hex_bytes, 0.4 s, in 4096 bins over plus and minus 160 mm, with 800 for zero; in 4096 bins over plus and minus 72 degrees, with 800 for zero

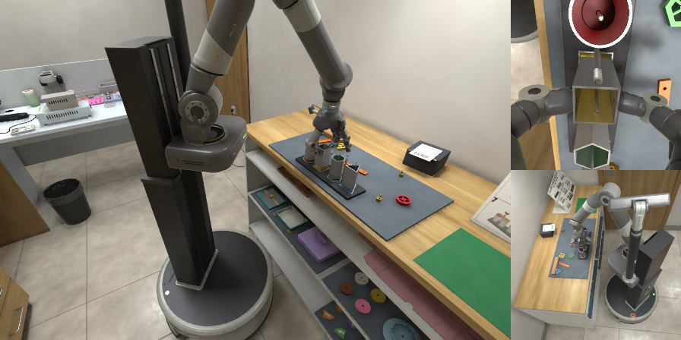R 251 507 837, 0 100 1, 88 0 48, 34, tips 0 -30 158, 30 94 176, 0 27 160, -30 98 175. Base. Camera 605, -1 58 82, 100 2 0

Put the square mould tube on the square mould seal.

7FE7FA84A800800800DEB800800800800800800800800800800800800800800800
